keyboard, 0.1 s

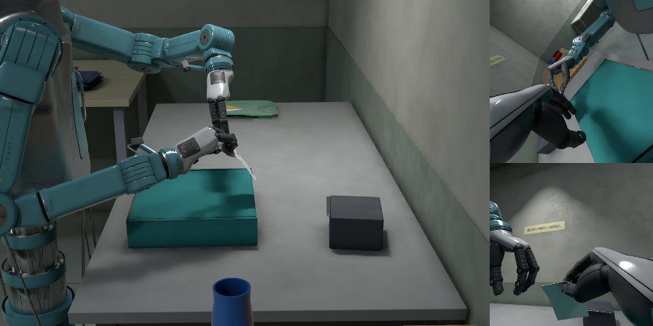R -47 486 1410, 55 35 76, 71 -68 -20, 0, tips 16 41 123, 21 52 125, 4 54 125. L -58 489 1534, 14 99 -5, -2 6 100, 36, tips 15 -21 125, 21 -72 125, 4 -73 125. Base. Camera 681, 0 35 94, 100 1 0

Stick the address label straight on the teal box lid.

R> a11 f2 w5 i1 e1 j1
